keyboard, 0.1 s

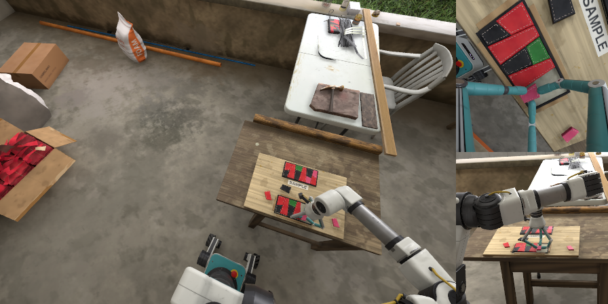R 372 1016 162, 0 100 -1, 98 0 19, 23, tips 0 -17 167, 15 9 167, -16 10 167. Base. Camera 1024, -1 89 46, 100 1 0

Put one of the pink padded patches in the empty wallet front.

> f1 i1 x15
